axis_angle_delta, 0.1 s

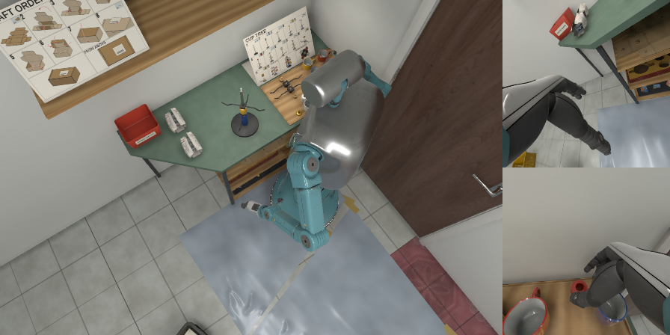R 94 -626 869, 27 -46 -85, -86 -51 0, 32, tips 15 14 124, 15 79 125, 6 43 74. L 189 360 800, 0 0 -100, -100 0 0, 96, tips 15 12 123, 21 -106 124, 4 -106 125. Base. Camera -52 740 2586, 19 -31 -93, -89 -46 -3

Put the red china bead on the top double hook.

right position: 0.0 -0.1 -0.6; rotation: 0.06 0.34 0.94 0.1; gripper: 3.2; thumb: 0.0 0.0 0.0; index: 0.0 0.0 0.0; middle: -0.1 0.0 0.0
left index: 0.0 0.0 0.0; middle: 0.0 0.0 0.0
base: 0.0 0.0 0.0
